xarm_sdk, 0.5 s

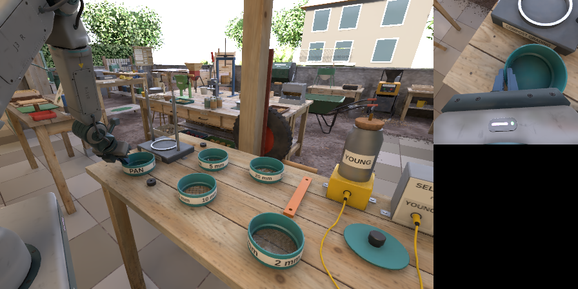R 388 418 38, 43 44 -79, 71 -71 0, 6. Base. Camera 220 -355 408, 58 71 -40, 77 -64 -1
arm.set_servo_cartesian([387.5, 418.3, 37.8, -179.8, -38.0, 45.0])
arm.set_gripper_position(48)
base.move(0.0, 0.0, 0.0)

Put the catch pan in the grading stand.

arm.set_servo_cartesian([421.1, 438.5, 97.0, -179.6, -38.1, 45.2])
arm.set_gripper_position(0)
